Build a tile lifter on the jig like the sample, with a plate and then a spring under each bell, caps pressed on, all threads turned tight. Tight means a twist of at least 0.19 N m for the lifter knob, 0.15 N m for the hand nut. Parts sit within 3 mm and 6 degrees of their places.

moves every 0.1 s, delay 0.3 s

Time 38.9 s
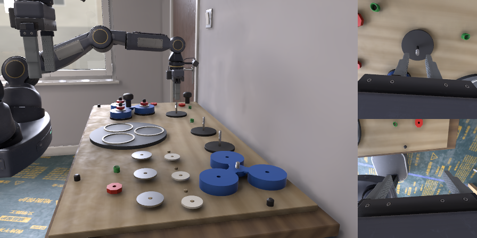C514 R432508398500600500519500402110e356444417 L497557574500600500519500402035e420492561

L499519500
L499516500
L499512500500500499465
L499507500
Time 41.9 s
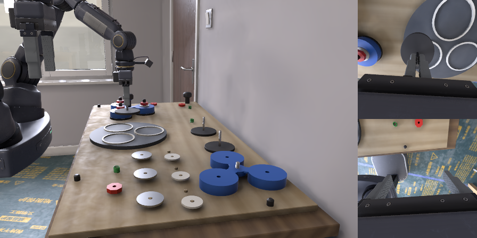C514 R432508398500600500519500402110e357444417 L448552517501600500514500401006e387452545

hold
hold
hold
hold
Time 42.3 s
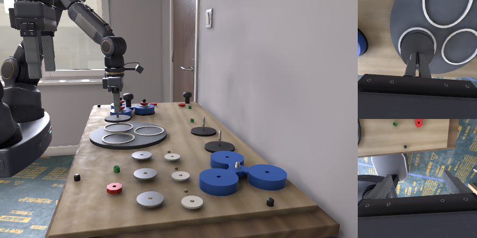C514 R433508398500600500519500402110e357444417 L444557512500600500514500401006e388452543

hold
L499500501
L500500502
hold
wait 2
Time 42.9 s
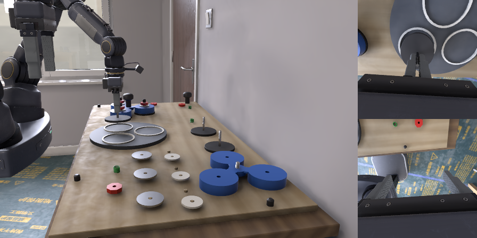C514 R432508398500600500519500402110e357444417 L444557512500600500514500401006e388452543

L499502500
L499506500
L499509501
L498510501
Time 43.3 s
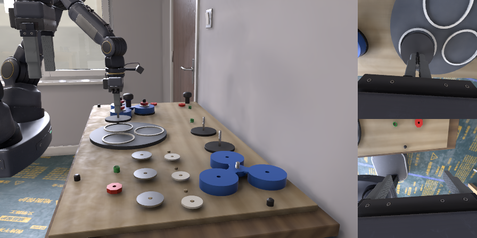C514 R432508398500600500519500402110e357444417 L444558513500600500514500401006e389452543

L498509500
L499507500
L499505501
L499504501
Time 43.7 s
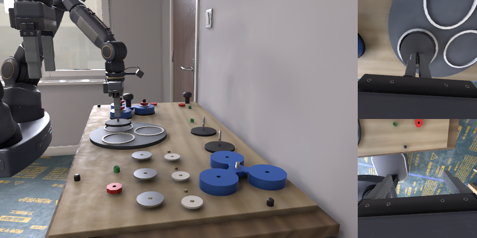C514 R432508398500600500519500402110e357444417 L444562513500600500514500401006e391454542

L499504500
L499504500
hold
L499500501
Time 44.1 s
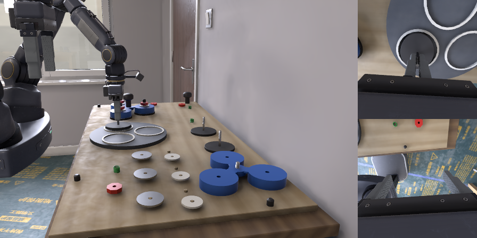C514 R432508398500600500519500402110e357444417 L444564513500600500514500401006e392454542

hold
hold
L499499501500500500524
hold
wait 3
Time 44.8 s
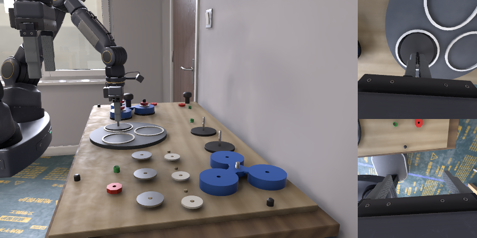C514 R432508398500600500519500402110e357444417 L444565513500600500514500401006e392455542

hold
L499494500
L500484500
L507473500500501499505
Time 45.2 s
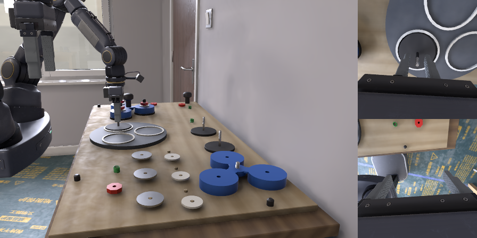C514 R432508398500600500519500402110e357444417 L444565513500600500514500401030e392455542

L517467500500502497500
L531472500500502495500
L545484500501503493500
L554495500501504491500
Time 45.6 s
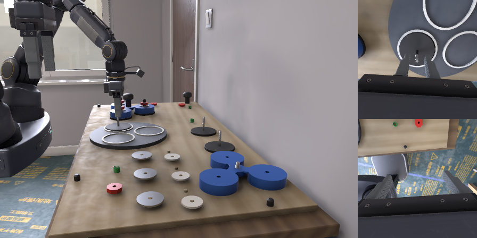C514 R432508398500600500519500402110e357444417 L446557513501600500513500401030e389453543

L557499499501504491500
L557499499500504490500
L556499499500504490500
L556499500500504490500
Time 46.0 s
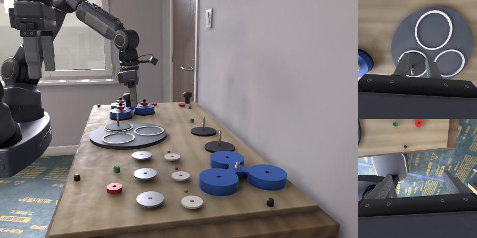C514 R432508398500600500519500402110e357444417 L466551512512599501508500400035e397458540

L556499499500504490500
L557499499500504490500
L556499499500504490500
L554500499500504490500
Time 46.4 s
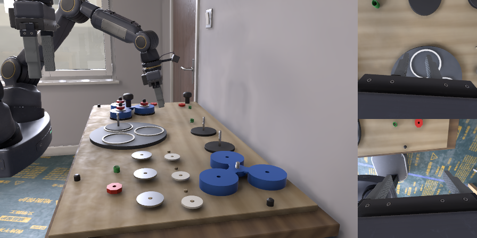C514 R432508398500600500519500402110e356444417 L491551512525597500502500400035e408469537

L551503499500503490500
L542509499500503492500
L525516500499502495500
L511515500
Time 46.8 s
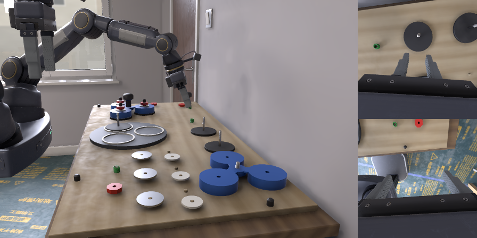C514 R432508398500600500519500402110e356444417 L515551511538593498496500400035e420486532

L503508501500500498500
hold
hold
hold
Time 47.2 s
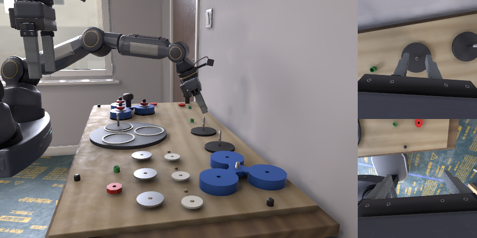C514 R432508398500600500519500402110e356444417 L525557511543590497494500400035e424496531

L499506500
L499513500
L498518500
L498519501
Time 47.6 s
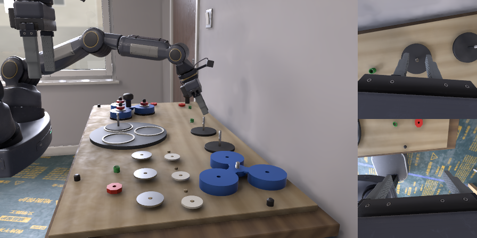C514 R432508398500600500519500402110e356444417 L525557511544590497494500400035e424496531

L499516501
L499512501500500500465
L499506501
L498503501
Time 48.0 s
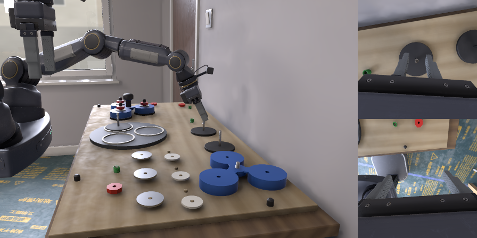C514 R432508398500600500519500402110e356444417 L525565510544590497494500400035e425498531

hold
hold
L499499501
hold
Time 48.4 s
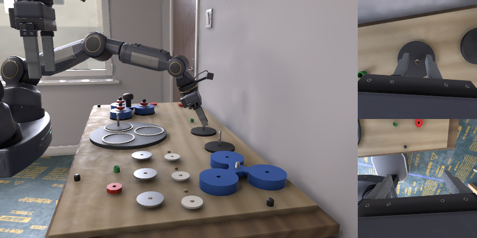C514 R432508398500600500519500402110e356444417 L525568510543590497494500400035e425499531

hold
hold
hold
hold
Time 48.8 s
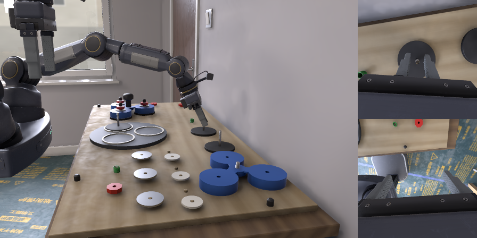C514 R432508398500600500519500402110e356444417 L525568510543590498494500400008e425499531

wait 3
L498498500
hold
hold
L499499501
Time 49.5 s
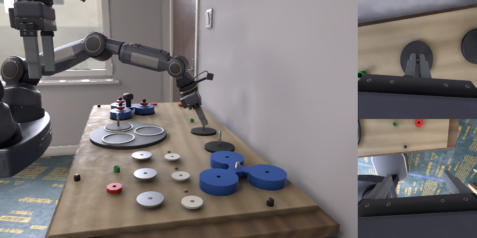C514 R432508398500600500519500402110e356444417 L525568510543590497494500400006e425499531

L499498501
L496490501
L492482500
L481478498
L469479495
L458482494500501500500
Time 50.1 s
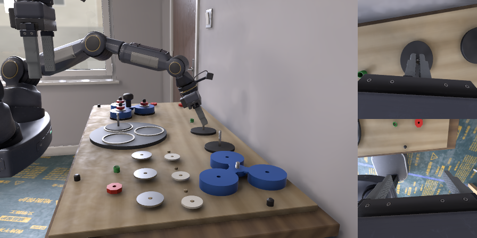C514 R432508398500600500519500402110e356444417 L524564510544590497494500400006e423495531

L452487494
L451490495
L451490494
L451489494500501501500e471469504
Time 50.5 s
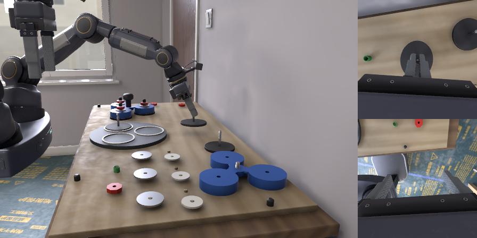C514 R432508398500600500519500402110e356444417 L510557508544590497493500400006e413475533

L452490494e471473504
L455494494e473477501
L460499495
L472507497
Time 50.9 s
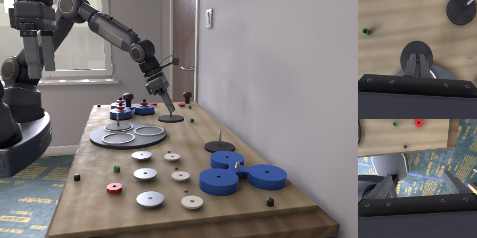C514 R432508398500600500519500402110e356444417 L490553505544590497492500400006e399460534

L485513498
L494510499
hold
hold
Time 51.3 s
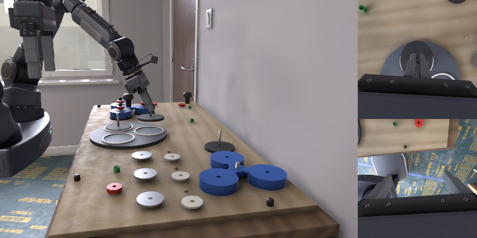C514 R432508398500600500519500402110e357444417 L475555503543590497492500400006e393456533

L499499501
hold
hold
hold
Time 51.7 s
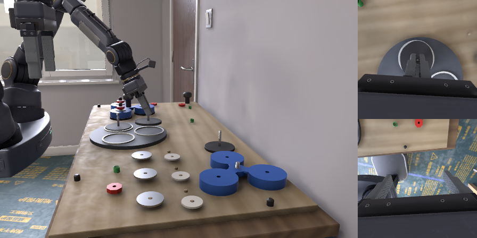C514 R432508398500600500519500402110e356444417 L475556503543590497492500400006e393456532

L500500501
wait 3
L498502501
L498506501
L499509500
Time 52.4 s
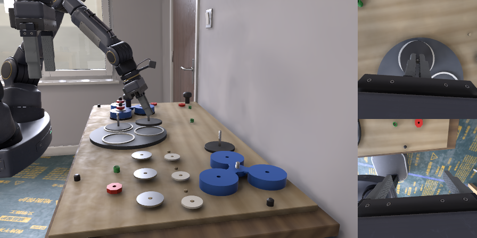C514 R432508398500600500519500402110e356444417 L475557503543590497492500400006e394456532

L499509500
L499508500
L499507501
L499505501
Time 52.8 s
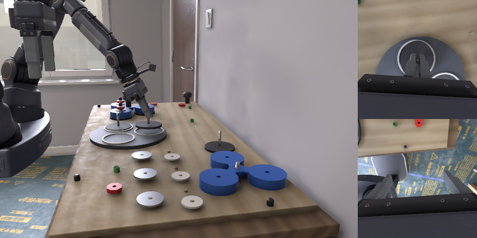C514 R432508398500600500519500402110e356444417 L475560502543590497492500400006e395457531

L499504501
L498504500
L498504501
L499502501
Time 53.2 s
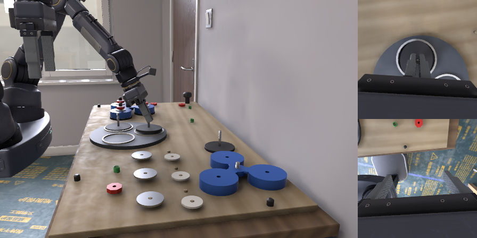C514 R432508398500600500519500402110e356444417 L475563503543590497492500400006e396459530

L499500501
hold
hold
hold
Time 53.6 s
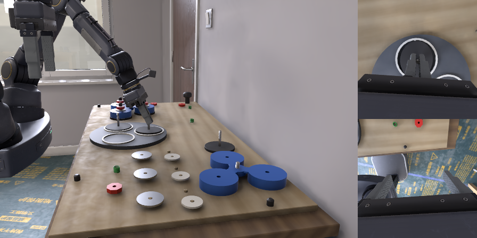C514 R432508398500600500519500402110e356444417 L475565502543590497492500400006e397459529

L499499501500500500524
hold
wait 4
R500500502 L499498500
R506503506500500499500 L499489501
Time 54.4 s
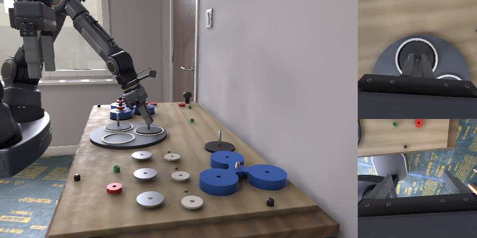C514 R432508398500600500519500402110e356444417 L475565503543590497492500400028e397459529

R515508512500500498460 L498477502
R524513519500500498460 L497467508500500501500
R531517524500500497460 L495463518500500503500
R536519527501500497500 L491474534500500505500
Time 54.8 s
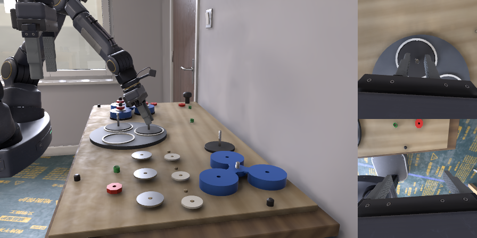C514 R435510400501600500519500402110e359444416 L475562503543590497492500400030e395457531

R538520529501500496460 L487487548500500507500
R539520530501500496460 L485496554501500509500
R539520529501500496460 L484498555501500509500
R539520528501500496465 L484498554501500509500
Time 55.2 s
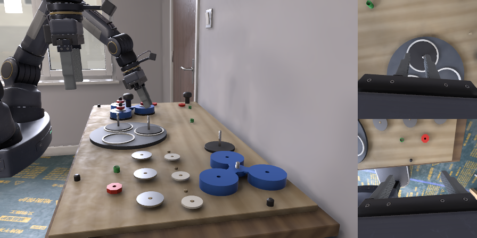C514 R449518410504600501519500402086e371445412 L472549513538592497492500400030e389453544

R538520528500500496500 L485498554501500509500
R539519529500500496500 L485498554501500509500
R540516530501500496500 L485498554501500509500
R541514530501500495500 L485498554501500509500
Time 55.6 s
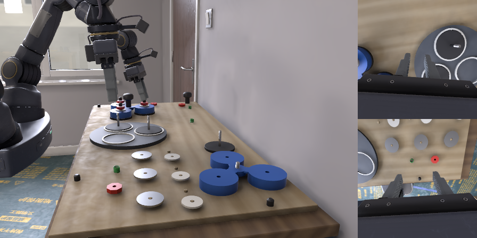C514 R466527422509600502519500402051e388449411 L466548537526597498492500400030e385452557

R542514530501500495500 L485498555501500509500
R541513529501500496500 L485497553501500509500
R540513529501500496500 L486497548501500508500
R542513530500500496500 L488498540501500507500
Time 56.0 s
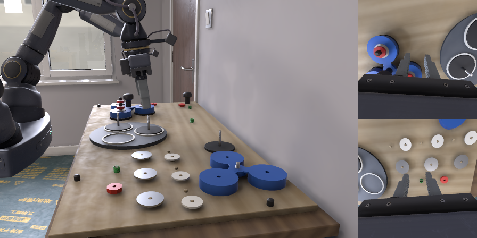C514 R485534435515599503519500402035e405456414 L460548560512599499492500400030e382454566

R542513530500500496500 L491499528500500505500
R541513529501500496500 L495500514
R541513528501500495500 L498499505
R542513529501500495500 L499499500
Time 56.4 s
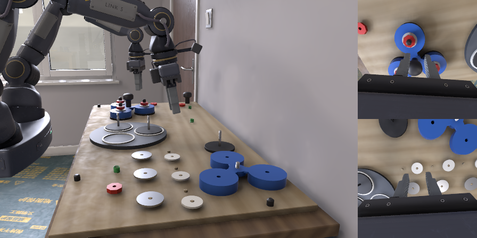C514 R505541450520598504519500402035e421465422 L454547580500600499492499400030e383456571

R540513528501500496500
R539515528501499496500
R534517524500499496500
R523519516500500497500
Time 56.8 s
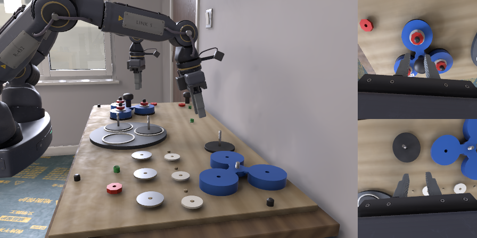C514 R523547463525597505519500402035e435479433 L454547581500600499492499400030e383456571

R511519508
R503511501
R500503499
hold
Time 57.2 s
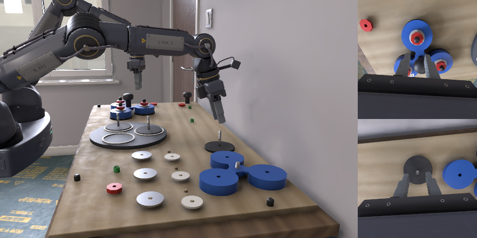C514 R534555470528596506519500402035e442493443 L454547581500600499492499400030e383456571

hold
hold
hold
R498498499
R497498499 L499499499
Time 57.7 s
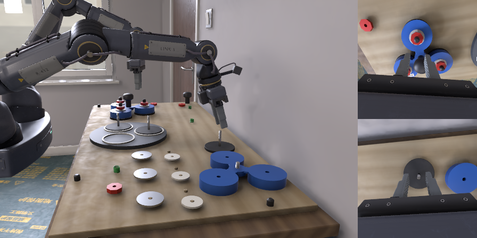C514 R534557470529596506519500402035e443493443 L454547581500600499492499400030e383456571

hold
hold
hold
R499506499
R499514498
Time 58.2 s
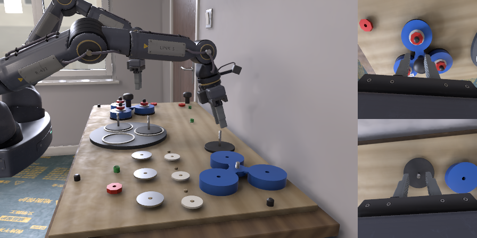C514 R534556470529596506519500402035e442492443 L454547581500600499492499400030e383456571

R499519498
R499519499
R499516499
R499512499500500500465e503509498
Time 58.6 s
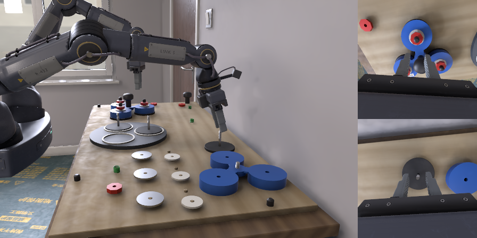C514 R534562470529596506519500402035e443494442 L454547581500600499492499400030e383456571

R499507500e503508499
R499504500e502506500
hold
R498499499
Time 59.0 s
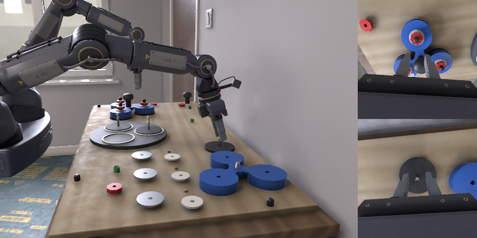C514 R534568470529596506519500402027e444497441 L454547581500600499492499400030e383456571

hold
hold
hold
hold
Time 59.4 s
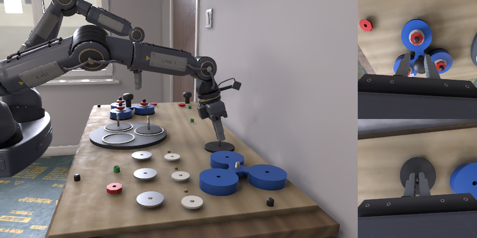C514 R534568470529596506519500402006e444497441 L454547581500600499492499400030e383456571

R496489500
R490480501
R475478504
R459482506
R449486507500499500500
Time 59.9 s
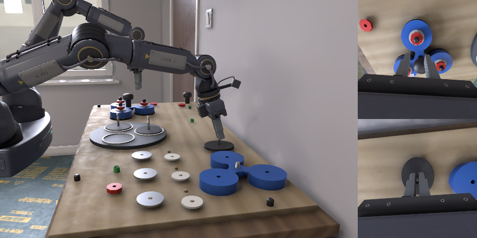C514 R533564470529596506519500402006e443493440 L454547581500600499492499400030e383456571

R445490508
R445493508500499501500
R445493508500499501500
R445492509
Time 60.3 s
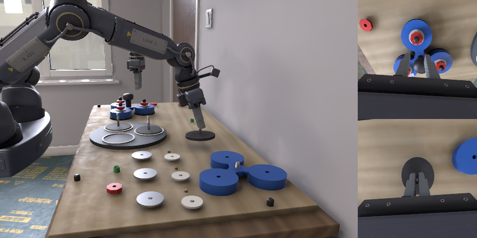C514 R513558473530595506520500402006e431473434 L454547581500600499492499400030e383456571

R444492508500498500500e472475493
R445493508
R444493509
R446493508500499501500
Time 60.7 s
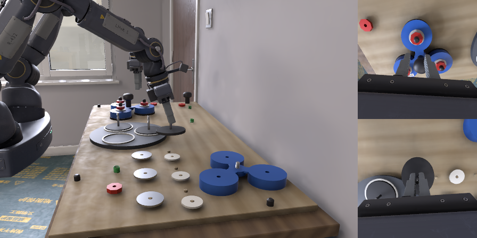C514 R486555477530595507522500403006e418460431 L454547581500600499492499400030e383456571

R445492508
R448495508500499501500
R453500507
R466509505500499500500
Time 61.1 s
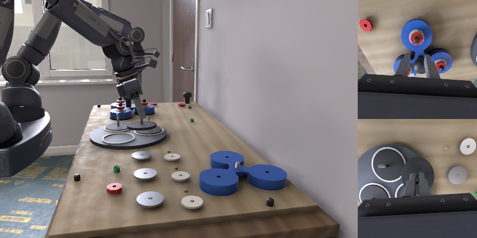C514 R466552480529595507523500403006e404451429 L454547581500600499492499400030e383456571

R482516502
R493513501
R498504500
hold
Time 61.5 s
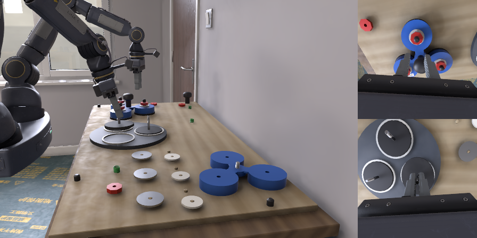C514 R451556482529595507524500403006e399448430 L454547581500600499492499400030e383456571

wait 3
R500499500
hold
R500500500
hold
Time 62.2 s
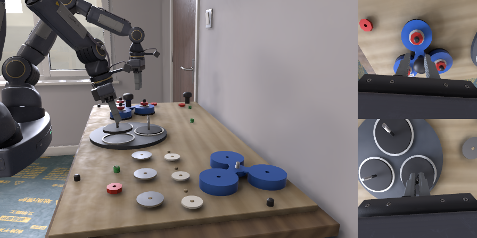C514 R451557482529595507524500403006e400449431 L454547581500600499492499400030e383456571

hold
hold
R499502499
R499506499
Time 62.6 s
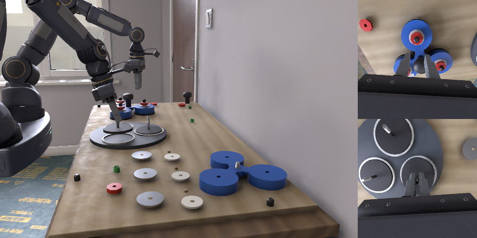C514 R451557482529595507524500403006e400449431 L454547581500600499492499400030e383456571

R499509499
R499509499
R499508500
R499507500 L499499499
R500505500
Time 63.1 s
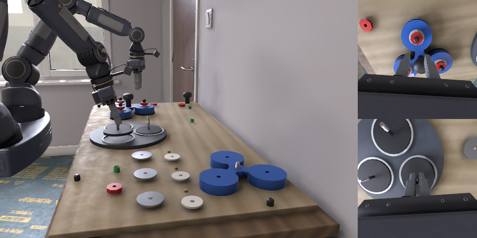C514 R451560482529595507524500403006e402449432 L454547581500600499492499400030e383456571

R499504499
R499504499
R499504500
R499502500
